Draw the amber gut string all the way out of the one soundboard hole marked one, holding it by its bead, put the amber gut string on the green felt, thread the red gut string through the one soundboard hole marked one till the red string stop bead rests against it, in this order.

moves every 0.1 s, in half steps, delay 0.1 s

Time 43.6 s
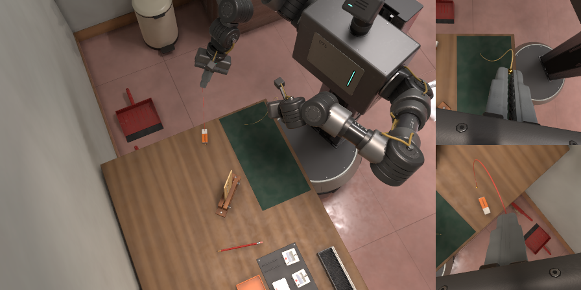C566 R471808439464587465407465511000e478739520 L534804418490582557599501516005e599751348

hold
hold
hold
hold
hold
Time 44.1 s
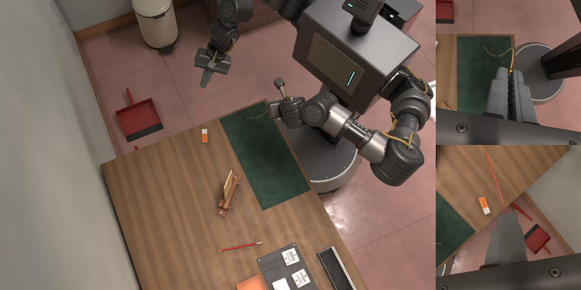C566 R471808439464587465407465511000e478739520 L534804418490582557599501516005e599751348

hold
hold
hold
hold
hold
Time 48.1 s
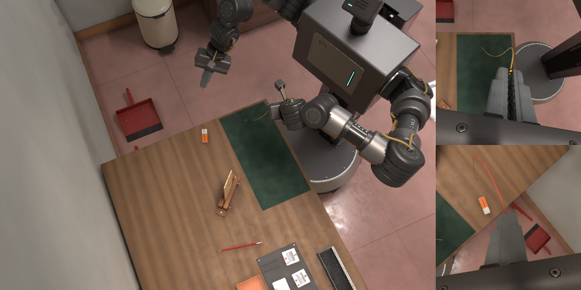C566 R471808439464587465407466511000e478739520 L535806417490582556599501516005e600752347

L525576434e534532465
L528584429496498499500
L527584430496498499500
L527584430496498499500
L526586429
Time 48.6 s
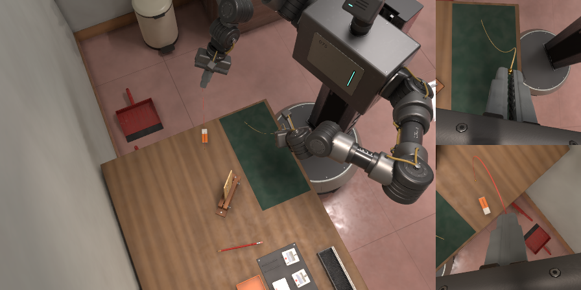C566 R471808439464587465407465511000e478739520 L542828398490583554598500518005e610763337

L526588432496498499500
R500500500 L526592435
L523594440496498499500
L519596444496498499500
L518602453494498498500e504544488
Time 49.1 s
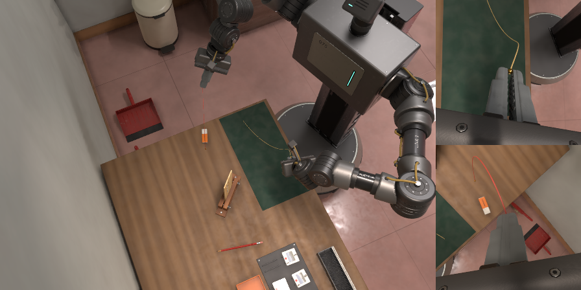C566 R471808439464587465407465511000e478739520 L548852382490585552598500519005e615776331

L516604459493500500500
L512606464493500500500
L511608468493500500500
L509604474493498500500
L507592478
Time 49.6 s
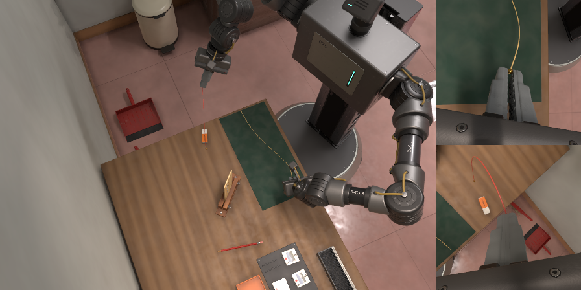C566 R471808439464587465407465511000e478739520 L551879373491587548598500519005e614789329

L505576484496500499500
L504558488
L502542494
L502530497
L501516498
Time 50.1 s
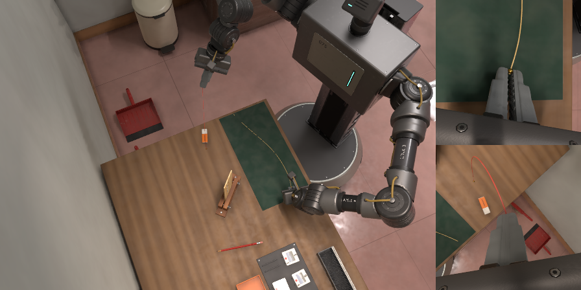C566 R471808439464587465407465511000e478739520 L552892371491588546598500519005e612797329

hold
L500500500
hold
hold
R521500486502492501500e508488489 L500500500500500500511
R544500471502484501500e514482475
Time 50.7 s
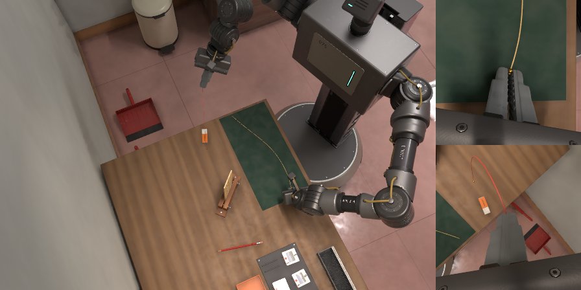C566 R471808439464587465407465511000e478739520 L552894370491588546598500519005e612799329

R571498456502474504500e518478459
R588498443502466504500e518480449
R597500438502462504500e521478438
R597500438503462502500e522480437 L500496500500500500503
R596500439503462502500e525482436 L503476492
